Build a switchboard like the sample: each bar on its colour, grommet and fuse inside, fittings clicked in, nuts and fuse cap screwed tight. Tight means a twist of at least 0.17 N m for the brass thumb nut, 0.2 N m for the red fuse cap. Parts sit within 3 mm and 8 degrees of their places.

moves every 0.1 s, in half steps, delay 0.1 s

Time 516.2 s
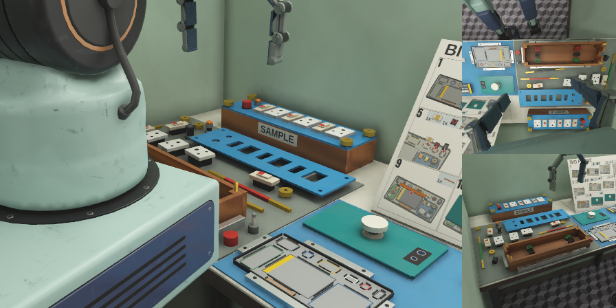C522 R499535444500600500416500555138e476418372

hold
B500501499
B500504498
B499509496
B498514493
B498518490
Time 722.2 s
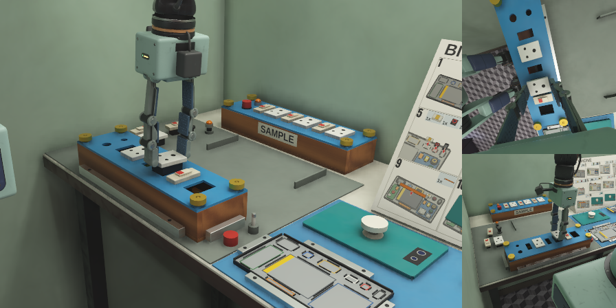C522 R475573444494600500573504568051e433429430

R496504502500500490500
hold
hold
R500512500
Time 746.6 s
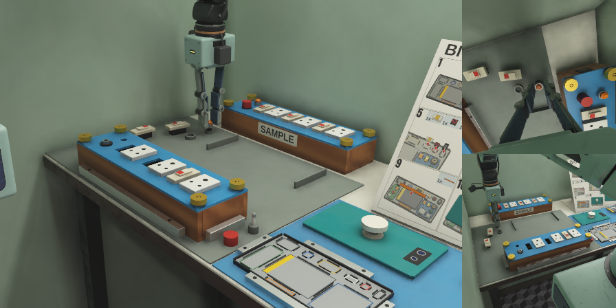C522 R489586525500600501573499568018e436475467

hold
hold
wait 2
R498486499e491492499
R493470493e485476494
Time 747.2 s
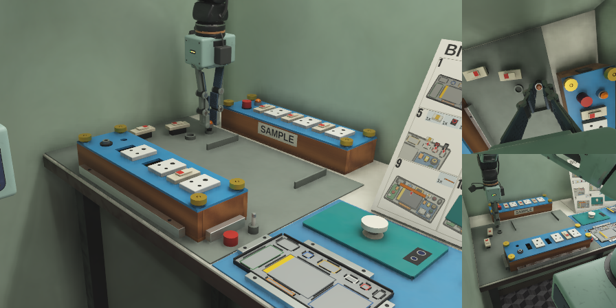C522 R489586525500600501573499568017e436475467

R473456466500500503500e472444485
R450452439e457416471
R433456418500500503500
R423464405498500503500
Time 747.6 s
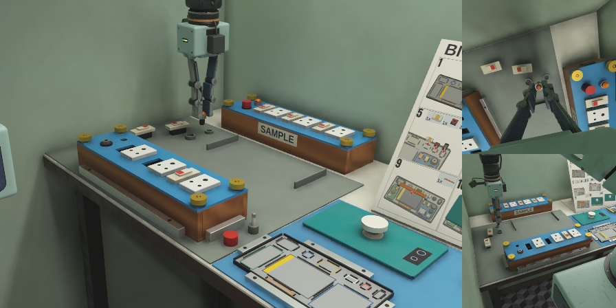C522 R483578518499600502573499568017e429463464

R417472399497500505500
R417476396495500507500
R419478397497500508500
R421482401
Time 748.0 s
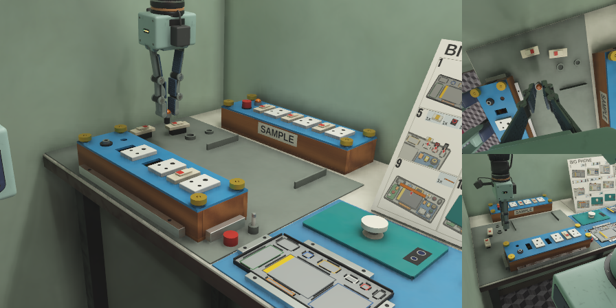C522 R466571497497600502574501568017e419443451

R432492417497500505500
R450500439
R474510467
R491514489
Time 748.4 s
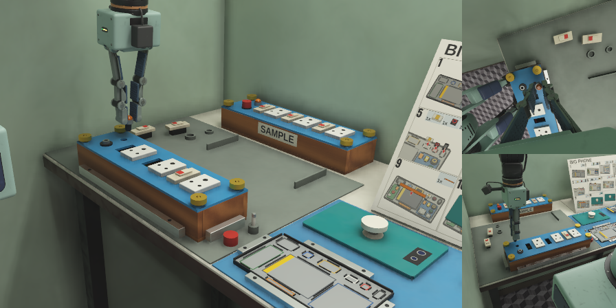C522 R452569479494600502574503568017e414432439

R498512499
R500508500
hold
hold
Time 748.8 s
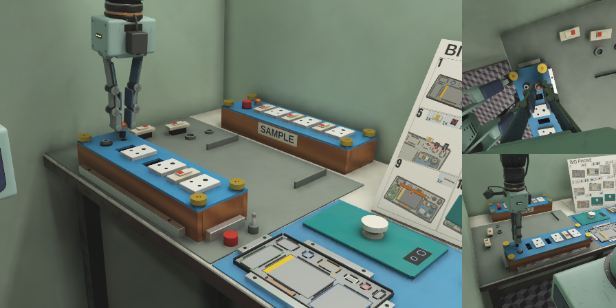C522 R450571477493600501573504568017e414433440

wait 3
R500504503
R500508503
R504506501
R506502499
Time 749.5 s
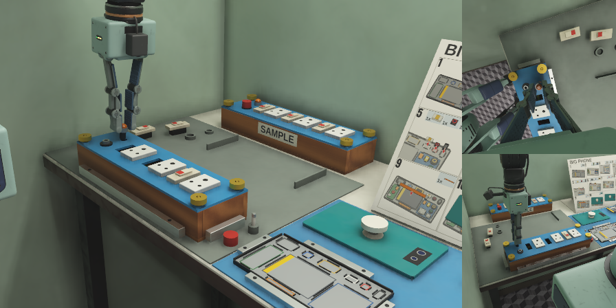C522 R450572478493600501573504568017e415433441

R500504500500500493500
R494504501499498487500
hold
R498502499500500497500
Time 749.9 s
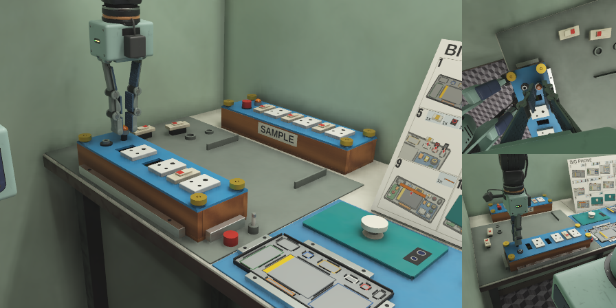C522 R451573478498600501573501568017e412433441

hold
R500500500
R500502500
R500512500
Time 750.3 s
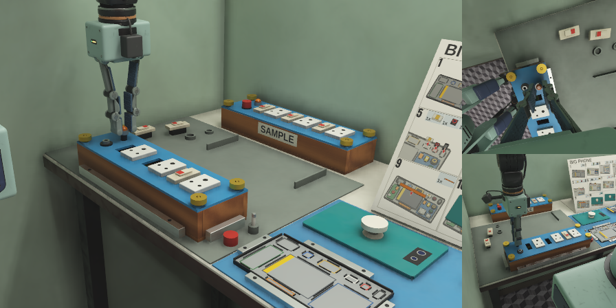C522 R450573478500600501573500568017e411433441

R500522500
R500528500
R500528500
R500522500
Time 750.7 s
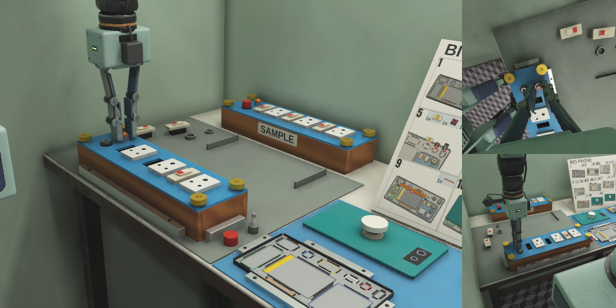C522 R450576478499600501573500568017e412435443

hold
R502512501
R502504501
R502500501
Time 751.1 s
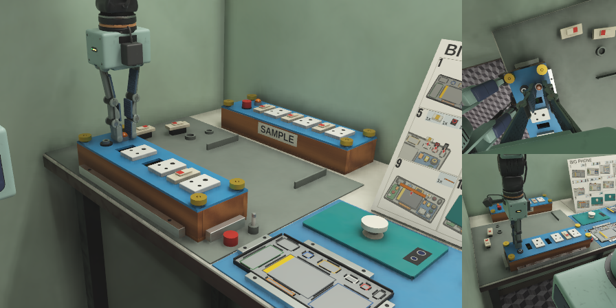C522 R450576478499600501573500568017e413435443

R502496501
hold
hold
R500496500500500500510
R500496500500500500506
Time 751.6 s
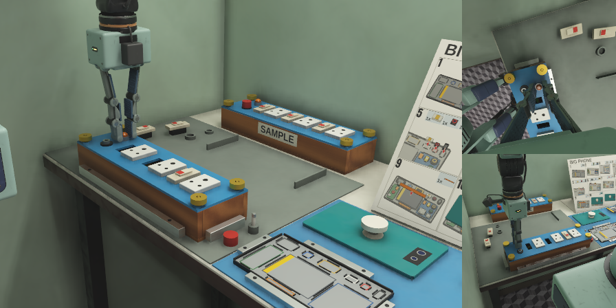C522 R450576478499600501573500568017e412435443

hold
R500500500
hold
hold
R500488500
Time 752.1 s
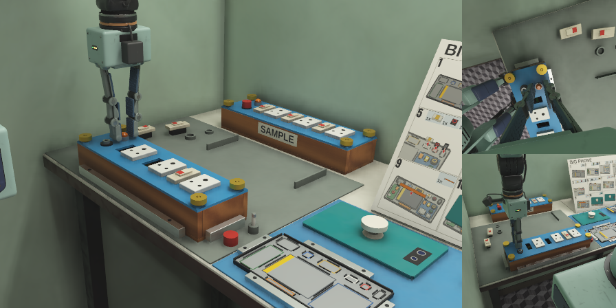C522 R450576478499600501573500568023e412435443

R502476504500492500500
R507476517500466500500
R514484535500438500539e512502504
R521490550500412500500e525510513
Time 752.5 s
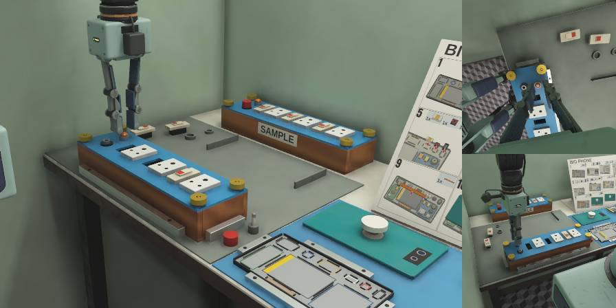C522 R451572479499600501565500576023e412433441

R525496555500398500500e537514517
R526500556502392501500e542518518
R527502559502390501500e544520517
R526504560501390498500
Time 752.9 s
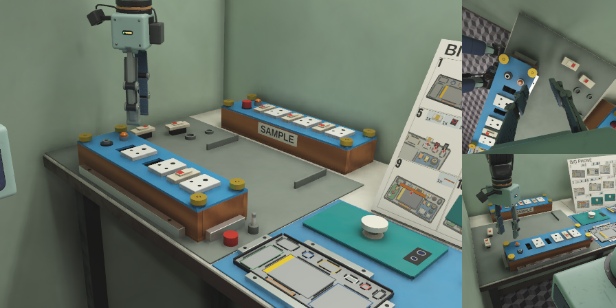C522 R456571491499600500499500600061e419436444

R526502560503390500500
R525502557502392501500
R525502557500392500500
R525504557501392498500
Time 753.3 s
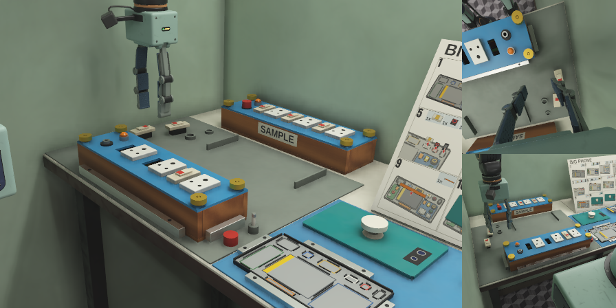C522 R462571503499600499426500567062e429442448

R527504559503392500500
R527508559502390501500
R525516557500394500500
R519532548500412500500
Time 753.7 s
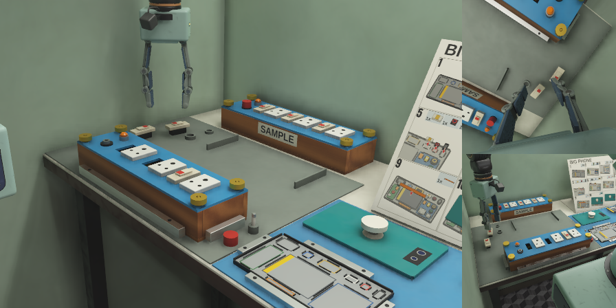C522 R468572516500600499400500492062e439450452

R514544535503432500500
R509540519503462500500
R503526507
R499514502
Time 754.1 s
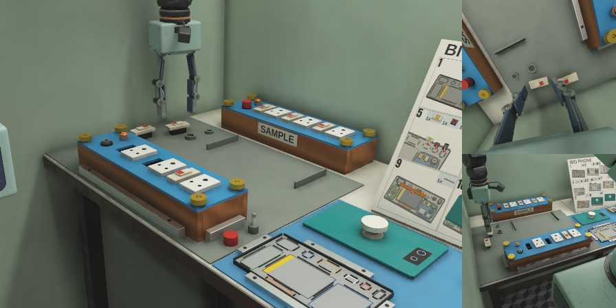C522 R471580524501600499417500444062e446460456

R498506499
hold
R500500500
hold
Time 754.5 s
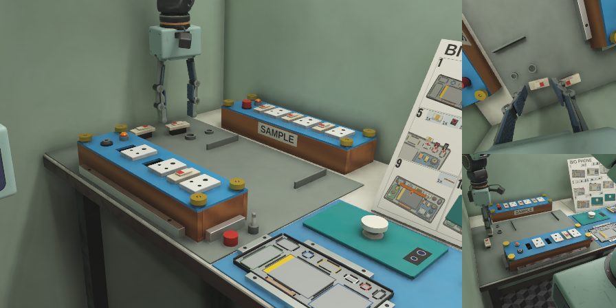C522 R471582524501600499418501443062e446461456

hold
hold
R500510500
R500520500502500501500
R500522500
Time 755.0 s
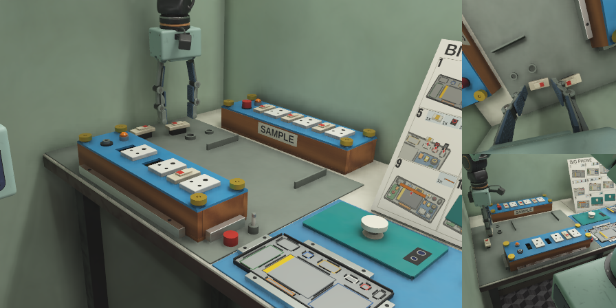C522 R471584524501600500417501444062e446461457

R501520498
R500512500
hold
hold
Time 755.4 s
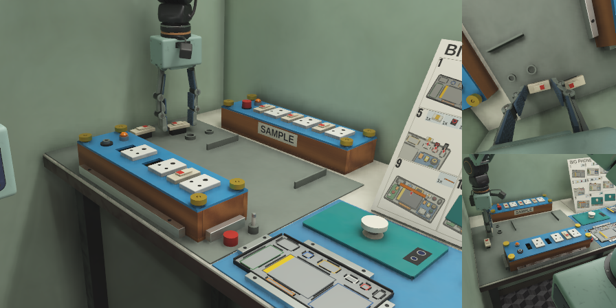C522 R471587524501600500417500444062e447464457

R500500500500500500482
hold
hold
hold
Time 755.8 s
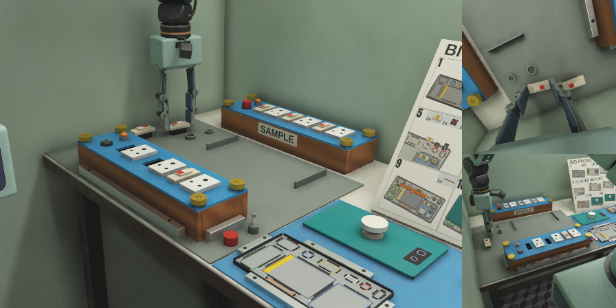C522 R471587524501600500417501444051e447464457

hold
hold
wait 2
R498482499
R497462493
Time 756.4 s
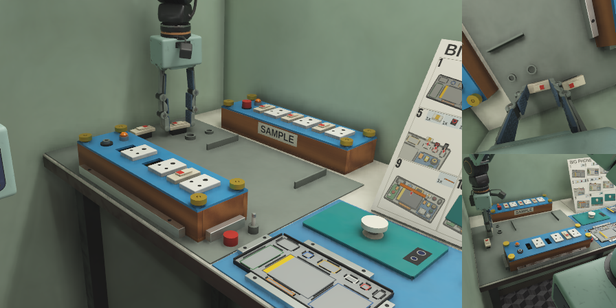C522 R471587524500600500417500444051e447464457

R491438471500498500500
R482424446500496503500
R473430414499494504500e481410434
R467450388499492504500
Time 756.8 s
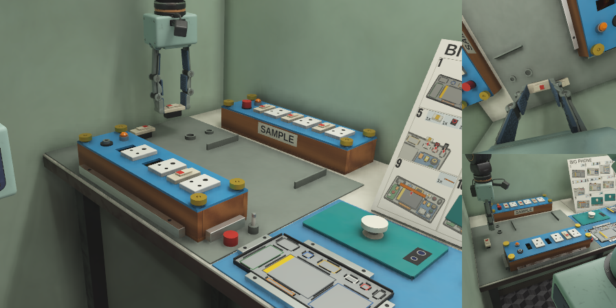C522 R468573516500600502419501442051e445452450

R461470376497490505500
R460480370497490505500
R460490370498490506500
R460498373498490506500
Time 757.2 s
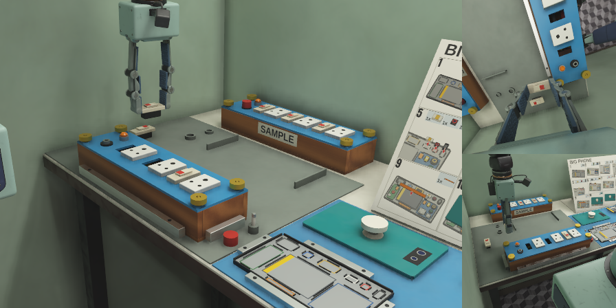C522 R460567489497600501423499436051e441434434

R468510391498492503500
R475522415498494503500
R485526452498496503500
R494524484
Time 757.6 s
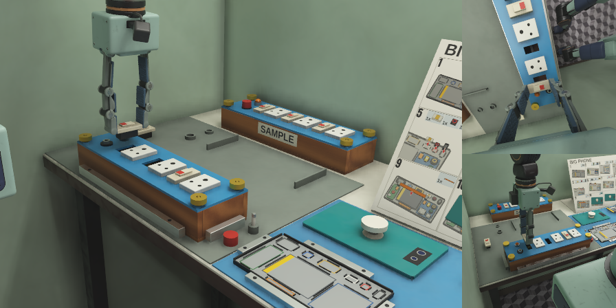C522 R453569468495600501426497432051e438427421

R500516497
R502506501
R500502500
hold
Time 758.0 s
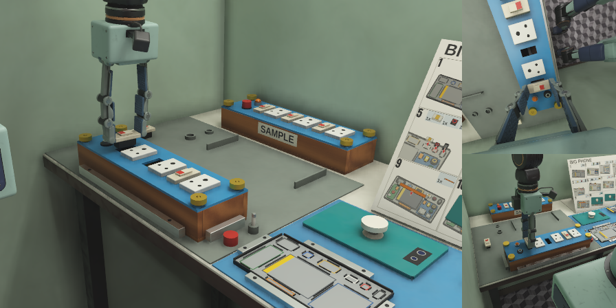C522 R453572467494600500427496432051e440428423

hold
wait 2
R502504501
R502508501
R503508502
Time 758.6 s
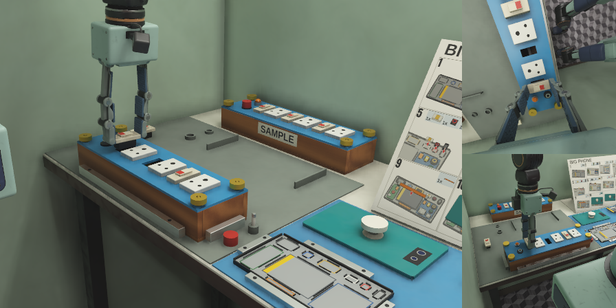C522 R453573467494600500427496432051e440428423

R504504501501500498500
R503502500500500493500
R498504499499500487500
hold
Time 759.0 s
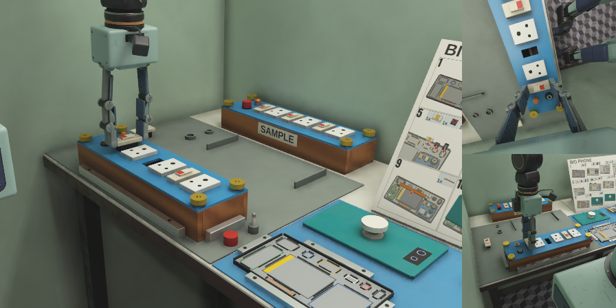C522 R454574467498600500427499432051e439428424

R500502500500500497500
hold
hold
R500512500
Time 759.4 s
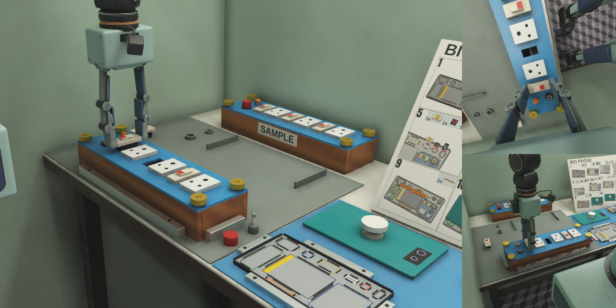C522 R453574467500600500427500432051e437428426

R498524499
R498530499
R498530499
R500530497
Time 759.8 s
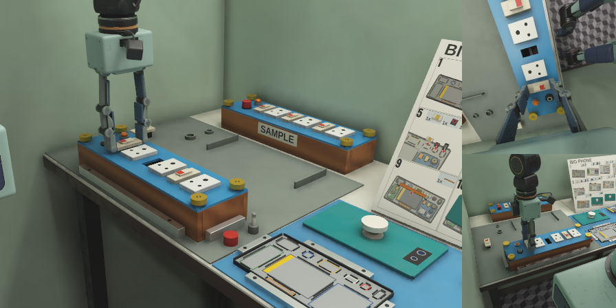C522 R453576467501600501427501432051e437429427

hold
R500514497
R498506499
R498502499
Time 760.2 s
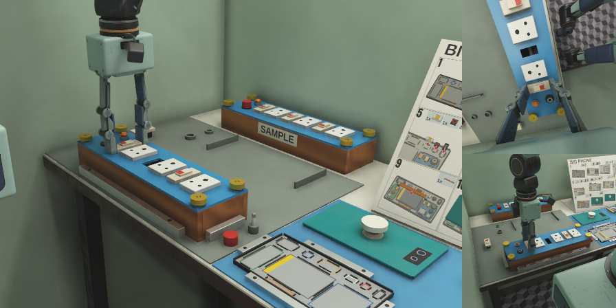C522 R453577467500600500427500432051e438430428

R498498499
hold
hold
R498498499500500500510
R498498499500500500506
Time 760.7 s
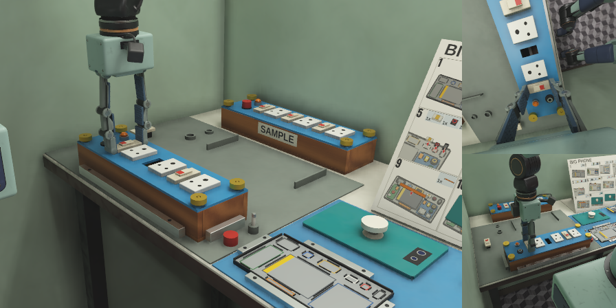C522 R453577467500600500427500432051e438429428

hold
R500498500
hold
hold
hold
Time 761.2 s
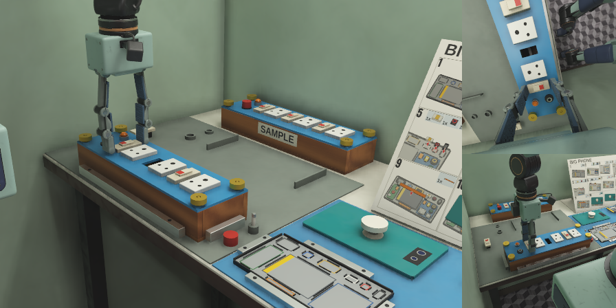C522 R453576467500600500427500432057e438429427

R502490501
R501478506
R500470527
R500472554503500502505
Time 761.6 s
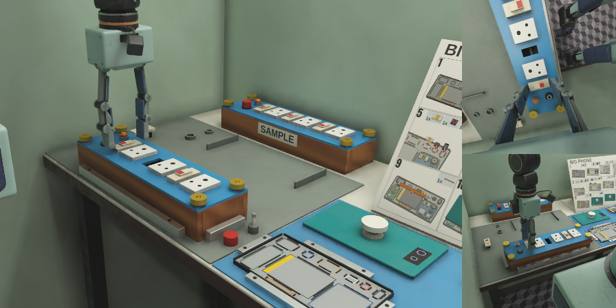C522 R453573468500600500427500432057e437428426

R500482586505500503500
R500490606504500505500
R499496618505502506500
R499504618507502505500
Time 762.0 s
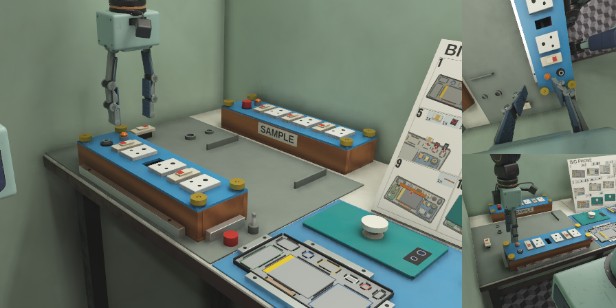C522 R453570487497600503426500432062e438431430

R499514615508500503500
R497526606508500503500
R500542579507500505500
R502550546
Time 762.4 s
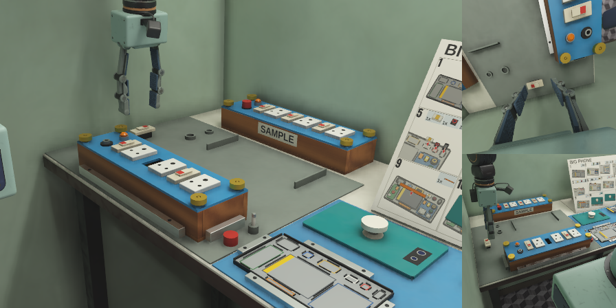C522 R453574511494600507426500433062e442442442

R502538518
R499522504
R501512498
hold
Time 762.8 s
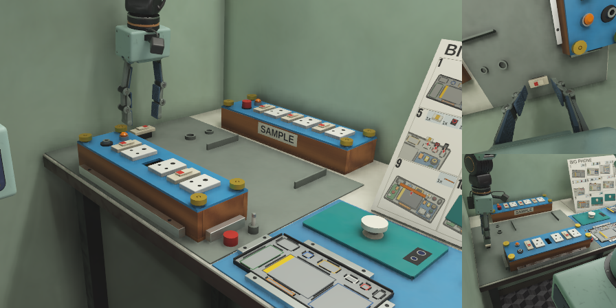C522 R453581515493599508426500433062e444449448

R500502500
R500500500
hold
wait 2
R500510500
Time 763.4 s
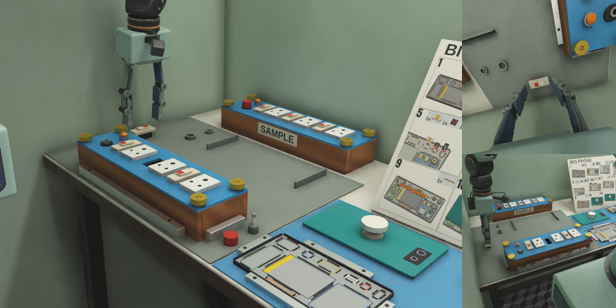C522 R453581515493599508426501433062e444449449

R500520500
R500524500
R500522500
R500512500
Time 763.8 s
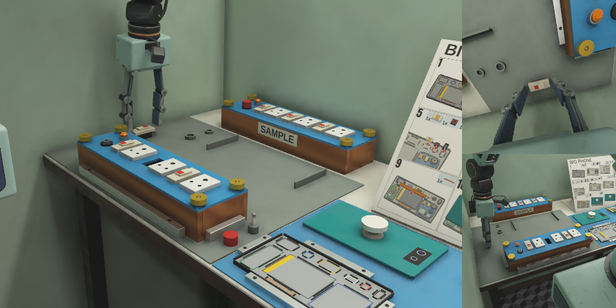C522 R453585515493599508426500433062e445451450

R500504500
hold
R498500499500500500482
hold
R500500500
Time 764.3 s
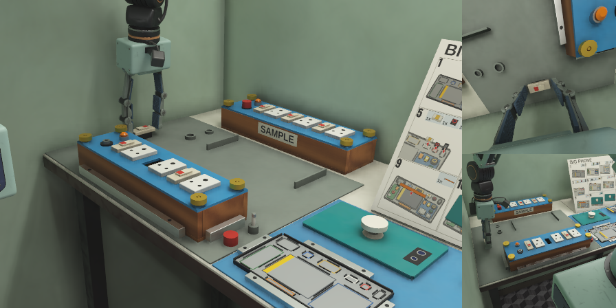C522 R453586515493599508426501433060e445452451

hold
hold
hold
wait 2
R500486500
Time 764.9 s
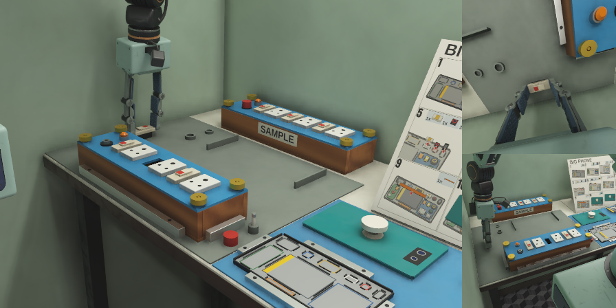C522 R453586515493599508426501433051e445452450

R501468498500504500500
R503446485497522500500
R508434469493544503500e468448469
R511442451492572504500
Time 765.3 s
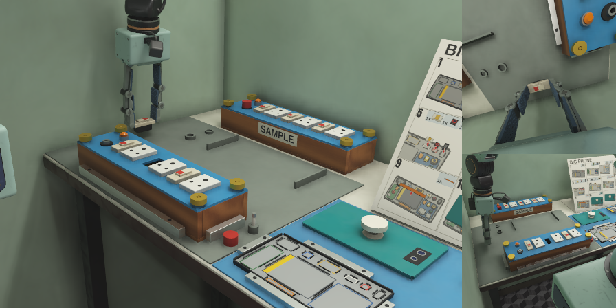C522 R453580513494600508422500438051e444448448

R514462436489592505500
R516478430488600503500
R516488430489600502500
R514492429487602501500
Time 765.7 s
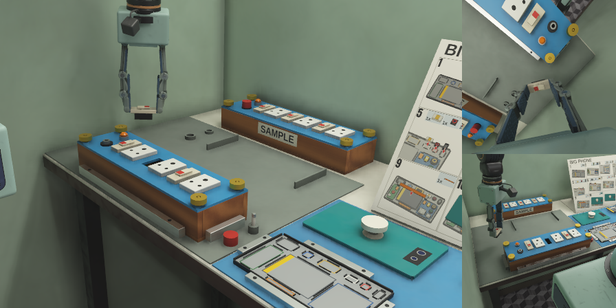C522 R456570501495600505400495497051e436437441

R517492428488602499500
R517492428490602500500
R516494430491602499500
R516494430491602496500
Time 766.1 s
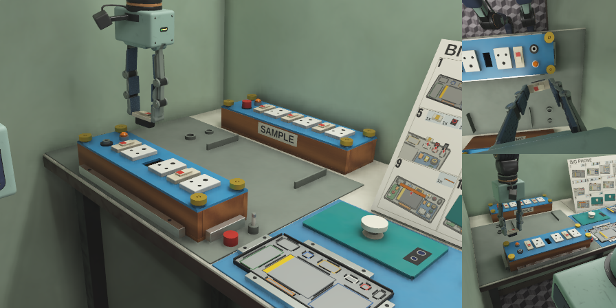C522 R460569485497600501426497567051e429432437

R514494429491602496500
R515492427491602496500
R517492428492600494500
R516496430493600493500e471494496
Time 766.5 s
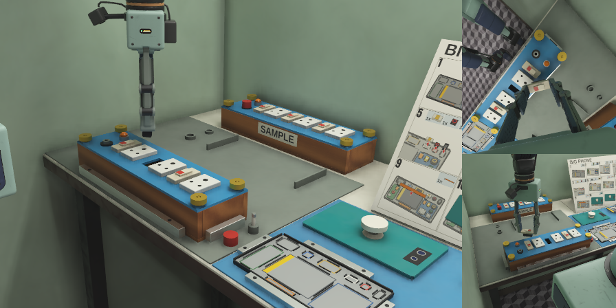C522 R463567470499600497495503600051e424429433

R515502432493598493500e472500502
R512510442495584494500
R510520455495566494500
R506522475496536495500
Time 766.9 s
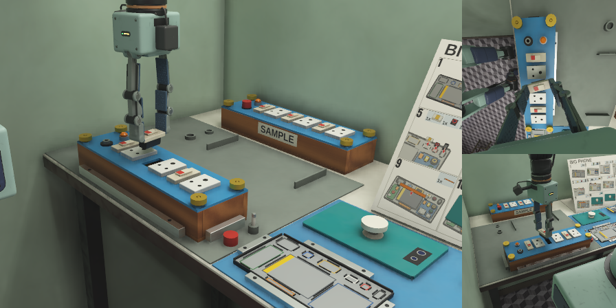C522 R466567455500600494561505579051e419428433

R503520492500512497500
R501512498500502500500
R500506500
hold
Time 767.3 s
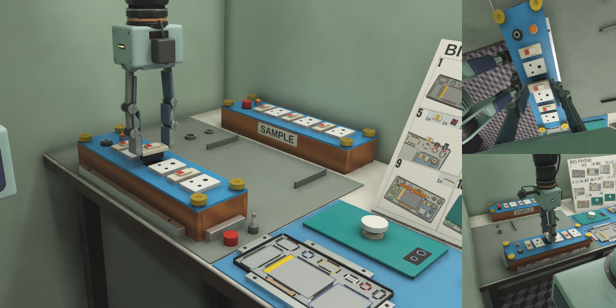C522 R467571452501600493574504567051e419430436

hold
hold
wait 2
R500506500
R502510501499500502500
